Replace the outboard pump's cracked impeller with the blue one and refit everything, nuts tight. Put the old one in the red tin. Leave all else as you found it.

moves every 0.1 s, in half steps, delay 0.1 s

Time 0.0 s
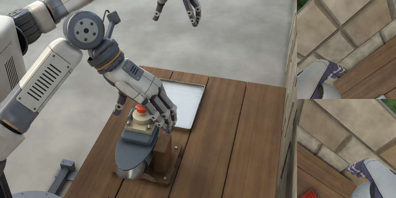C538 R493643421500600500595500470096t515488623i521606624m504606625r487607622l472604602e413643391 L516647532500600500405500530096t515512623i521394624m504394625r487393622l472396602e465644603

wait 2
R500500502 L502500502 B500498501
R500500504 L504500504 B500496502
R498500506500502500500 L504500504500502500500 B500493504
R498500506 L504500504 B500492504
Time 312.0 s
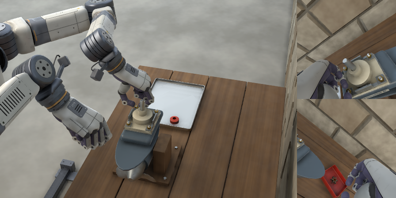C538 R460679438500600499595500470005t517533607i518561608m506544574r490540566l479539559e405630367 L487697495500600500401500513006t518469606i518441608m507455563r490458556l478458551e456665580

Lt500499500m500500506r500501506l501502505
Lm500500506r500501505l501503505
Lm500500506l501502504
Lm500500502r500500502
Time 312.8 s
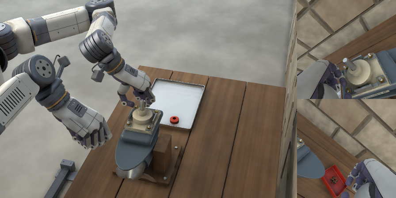C538 R460679438500600499595500470005t517533607i518561608m506544574r490540566l479539559e405630367 L487698495500600500400500506006t518468606i518438608m507456573r490459564l478461558e457666578

L504504494500486500500m500500501l501500501
L517502481r500500501
L520502493
L512502529t500499500
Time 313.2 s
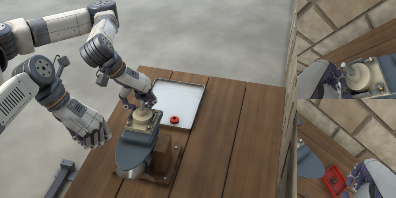C538 R460679437500600499595500470005t517533607i518561608m506544574r490540566l479539559e405630367 L489699493500600500400500500007t518469607i518438608m507456574r490459565l479461559e459666575

L493502545
L470504534t495497499
L466504500
L479500461e519494463
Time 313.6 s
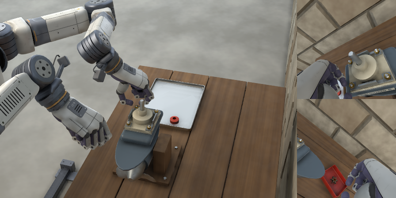C538 R461679438500600499595500470005t517533607i518561608m506544574r490540566l479539559e405630367 L484699498500600500400500499005t517467606i518438608m507456574r490459565l479461559e457666580

L505498452e521492456
L532500468t501500500i501504498e512496473
L538502505i501504498e498502506
L527498536e483502537
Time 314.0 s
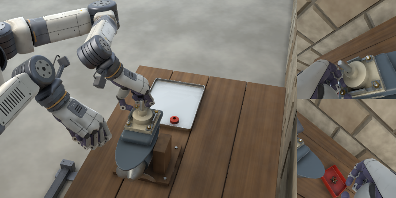C538 R460679438500600499595500470005t517533607i518561608m506544574r490540566l479539559e405630367 L488699493500600500400500499006t517469607i518440607m507456574r490459565l479461559e459666575

L501502544500508500500i500499500e474502552
L478504534500522500500
L468504502500532502500t498497499
L473500466500528500500t499499500
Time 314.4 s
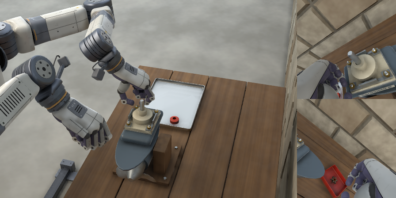C538 R461679438500600499595500470005t517533607i518561608m506544574r490540566l479539559e405630367 L485699498500600500401500514005t518467606i518439607m507456574r490459565l479461559e454666584

L496498450500518500500
L525500458t500501500
L536500493i501504499
L528500524
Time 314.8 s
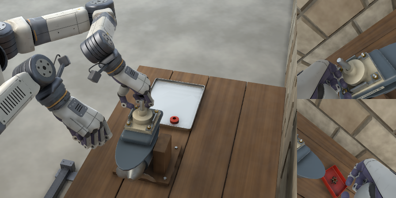C538 R460679438500600499595500470005t517533607i518561608m506544574r490540566l479539559e405630367 L488699493500600499402500521005t518469607i518441607m507456574r490459565l479461559e456667580

L507500538502494500500i500498501
L474502532502476500500t497497499i499498501e493490515
L462502501500468500500
L475500464500472500500i500499500
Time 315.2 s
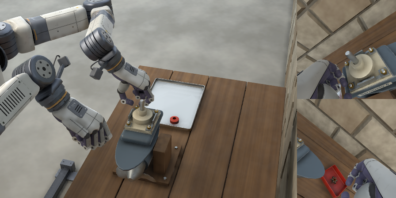C538 R461679438500600499595500470005t517533607i518561608m506544574r490540566l479539559e405630367 L484699498500600500400500508006t517468606i518439608m507456574r490459565l479461559e455666582

L505500454500482500500
L532502468i501505498
L538500505502498500500
L525498536t501498499
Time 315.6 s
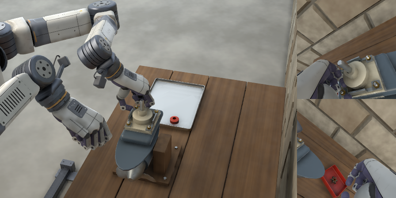C538 R460679438500600499595500470005t517533607i518561608m506544574r490540566l479539559e405630367 L488699493500600500400500499006t517469607i518440607m507456574r490459565l479461559e459666575

L501502544500508500500
L478504532500524500500t498495498
L468502500500532502500
L473498466500528500500t500499500e505494492
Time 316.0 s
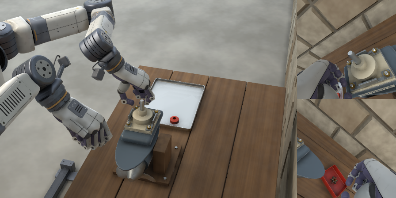C538 R461679438500600499595500470005t517533607i518561608m506544574r490540566l479539559e405630367 L485699498500600500401500514004t518467606i518439608m507456574r490459565l479461559e454667583

L497498452500518500500t500501500
L525502458
L538504493
L530502524
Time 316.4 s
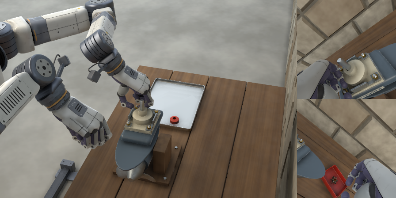C538 R460679438500600499595500470005t517533607i518561608m506544574r490540566l479539559e405630367 L487699493500600500402500520003t518468606i519443606m507456574r490459565l479461559e456666580

L507504538502492500500
L476504532502476500500t496497499
L462504501500470500500t498498499i500499500
L475498464500472500500
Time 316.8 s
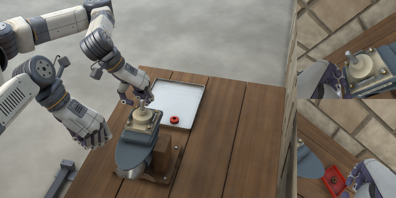C538 R461679438500600499595500470005t517533607i518561608m506544574r490540566l479539559e405630367 L484699497500600499400500508005t517468606i518439608m507456574r490459565l479461559e455666582

L505498454502482500500
L532502466500494502500e518494465
L538502503i500504499e498496504
L527498536i500500501e482498535
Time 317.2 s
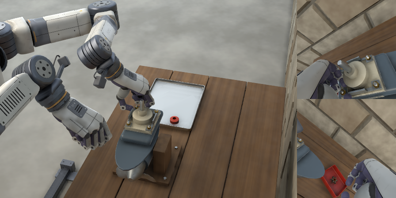C538 R460679438500600499595500470005t517533607i518561608m506544574r490540566l479539559e405630367 L488699493500600499400500499006t517469607i518440607m507456574r490459565l479461559e459666575

L503502544502508500500t501498499i500499500
L480504531502524500500i500499500
L468504500500532500500
L473498466500526500500
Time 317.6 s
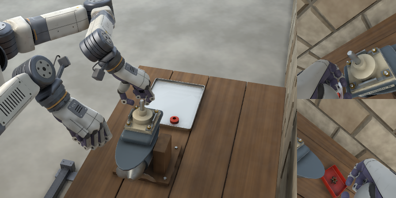C538 R461679438500600499595500470005t517533607i518561608m506544574r490540566l479539559e405630367 L485699498500600500401500514005t518467606i518439607m507456574r490459565l479461559e454666584

L497498452500518500500
L525502460
L538502493i501504499
L530502522
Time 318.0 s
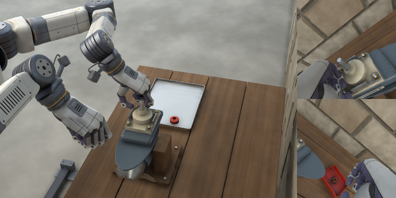C538 R460679438500600499595500470005t517533607i518561608m506544574r490540566l479539559e405630367 L488699493500600500402500521005t519469607i518441607m507456574r490459565l479461559e456667580

L507502538500492500500
L476504534502476500500t496496499e493492515
L462504503500470500500t498497499e514488477
L475498464500472500500t499500500
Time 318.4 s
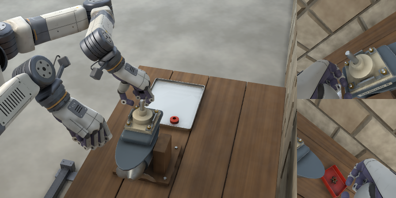C538 R461679438500600499595500470005t517533607i518561608m506544574r490540566l479539559e405630367 L484699498500600499400500508005t518467606i518439608m507456574r490459565l479461559e455666582

L505498454502482500500
L531502464500494502500
L532502494
L509498515i500499500
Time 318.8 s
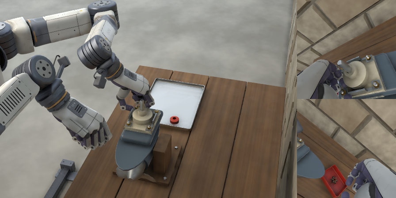C538 R460679438500600499595500470005t517533607i518561608m506544574r490540566l479539559e405630367 L487699493500600500400500499005t516468607i518441607m507456574r490459565l479461559e459666575

L495502518t501499499
L495502510i500499500
hold
hold
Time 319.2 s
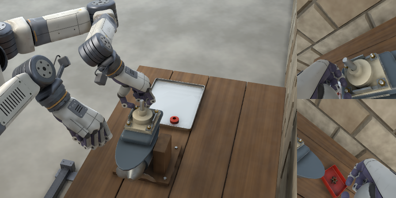C538 R460679437500600499595500470005t517533607i518561608m506544574r490540566l479539559e405630367 L486699495500600500400500500005t517467606i518439607m507456574r490459565l479461559e458666577

hold
hold
hold
L487500515
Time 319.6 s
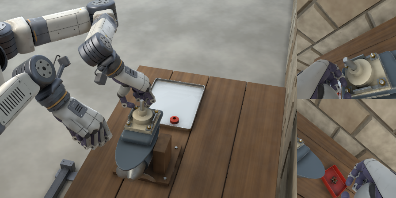C538 R460679437500600499595500470005t517533607i518561608m506544574r490540566l479539559e405630367 L487699495500600500400500500005t517467606i518439607m507456574r490459565l479461559e458666577

L475498522
L479498493
L497500460
L523502456
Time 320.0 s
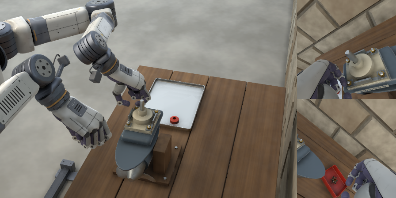C538 R460679439500600499595500470005t517533607i518561608m506544574r490540566l479539559e405630367 L483699497500600500400500498006t517467606i518437608m507456574r490459565l479461559e458666577

L542502465e511496479
L532504506e493496517
L507500546500504498500e477498548
L485500549500516498500t499499500
